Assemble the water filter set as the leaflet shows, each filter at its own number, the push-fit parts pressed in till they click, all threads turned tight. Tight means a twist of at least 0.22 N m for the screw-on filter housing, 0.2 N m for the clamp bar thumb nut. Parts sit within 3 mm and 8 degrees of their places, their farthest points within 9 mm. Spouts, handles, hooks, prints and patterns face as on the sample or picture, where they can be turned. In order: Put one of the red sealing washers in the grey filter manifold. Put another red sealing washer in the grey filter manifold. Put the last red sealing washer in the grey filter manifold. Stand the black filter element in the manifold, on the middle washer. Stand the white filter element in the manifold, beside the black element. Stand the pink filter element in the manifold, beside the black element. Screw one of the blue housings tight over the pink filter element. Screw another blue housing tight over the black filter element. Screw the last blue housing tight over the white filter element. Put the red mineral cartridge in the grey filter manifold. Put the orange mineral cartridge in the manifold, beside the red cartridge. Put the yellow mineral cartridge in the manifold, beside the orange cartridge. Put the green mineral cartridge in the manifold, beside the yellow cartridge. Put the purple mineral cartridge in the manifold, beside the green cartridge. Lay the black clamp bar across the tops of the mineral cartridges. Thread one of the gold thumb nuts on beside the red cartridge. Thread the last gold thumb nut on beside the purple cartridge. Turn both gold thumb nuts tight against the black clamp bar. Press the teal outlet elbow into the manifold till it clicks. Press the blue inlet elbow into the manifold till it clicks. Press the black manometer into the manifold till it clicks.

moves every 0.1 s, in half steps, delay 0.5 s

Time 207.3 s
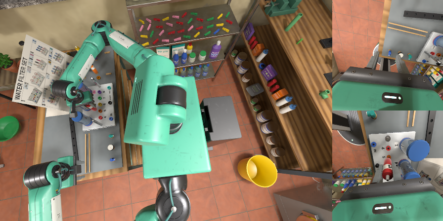C571 R400697317501600501405501470025e421654405 L408681240500600500479500598050e434636151

hold
hold
hold
hold
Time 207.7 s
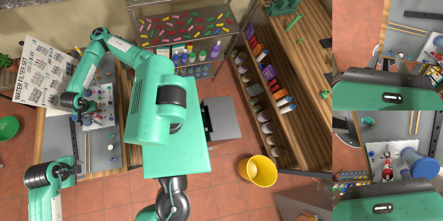C571 R400706314501600501405501470025e419658403 L408681240500600500479500598050e434636151

R501498501
hold
R501498501
hold
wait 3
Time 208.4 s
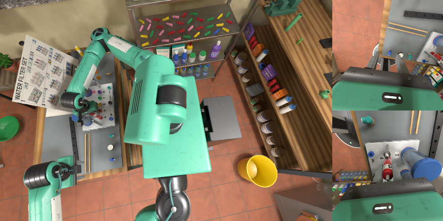C571 R400706314501600501405501470025e420659403 L408681240500600500479500598050e434636151

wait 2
R501504499
R503508497499500501500
R503510497
R501510499
R501514499
R503514500
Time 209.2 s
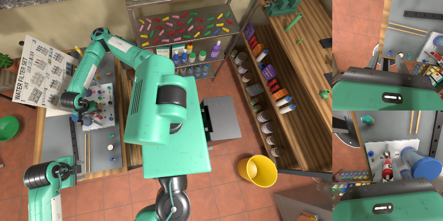C571 R400706314501600501405501470025e420659403 L408681240500600500479500598050e434636151

R503510500
R503510500
hold
hold
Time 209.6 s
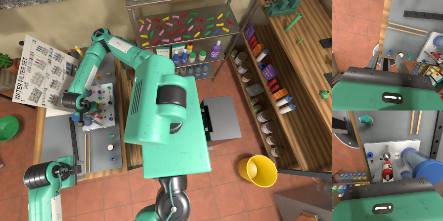C571 R400709314500600500405500470025e420660403 L408680240500600500479500598050e434636151

R503514500
R503522500
R503528500
R503534500
R503534500
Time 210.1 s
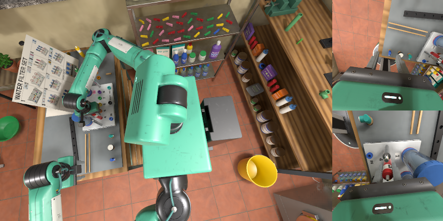C571 R400710314500600501405500470025e420660403 L408681240500600500479500598050e434636151

hold
hold
R503516500
R503506500
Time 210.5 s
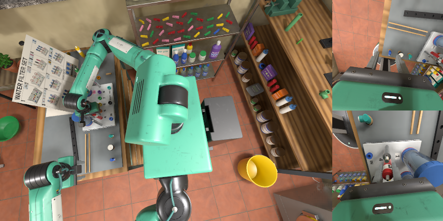C571 R400710314499600501405500470025e420661403 L408680240500600500479500598050e434636151

R503500500
R503496500
hold
hold
hold
